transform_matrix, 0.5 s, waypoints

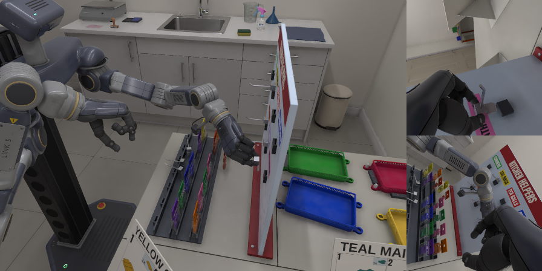R 427 -262 390, 29 0 -96, 55 82 17, 15, tips 15 25 125, 15 67 126, 6 43 75, -10 40 66, -21 39 59. L 739 -127 265, 85 0 -53, 1 100 0, 7, tips 15 -31 124, 16 -60 125, 7 -45 62, -10 -42 56, -22 -42 51. Base. Camera 705 -726 788, -15 78 -60, 98 18 0
right matrix: -0.783 0.550 0.289 0.427 0.575 0.818 0.002 -0.262 -0.236 0.168 -0.957 0.390; gripper: 0.015; thumb: 0.015 0.025 0.125; index: 0.015 0.067 0.126; middle: 0.006 0.043 0.075; ring: -0.010 0.040 0.066; little: -0.021 0.039 0.059
left matrix: -0.532 0.005 0.847 0.739 0.005 1.000 -0.003 -0.127 -0.847 0.002 -0.532 0.265; gripper: 0.007; thumb: 0.015 -0.031 0.124; index: 0.016 -0.060 0.125; middle: 0.007 -0.045 0.062; ring: -0.010 -0.042 0.056; little: -0.022 -0.042 0.051
base: 0.000 0.000 0.000

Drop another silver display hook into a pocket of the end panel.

right matrix: -0.777 0.561 0.287 0.427 0.584 0.812 -0.006 -0.262 -0.236 0.163 -0.958 0.391; index: 0.015 0.068 0.126
left matrix: -0.529 0.005 0.849 0.757 0.005 1.000 -0.002 -0.126 -0.849 0.003 -0.529 0.266; gripper: 0.000; thumb: 0.017 -0.047 0.118; index: 0.018 -0.044 0.119; ring: -0.009 -0.041 0.057; little: -0.021 -0.041 0.052
base: 0.000 0.000 0.001
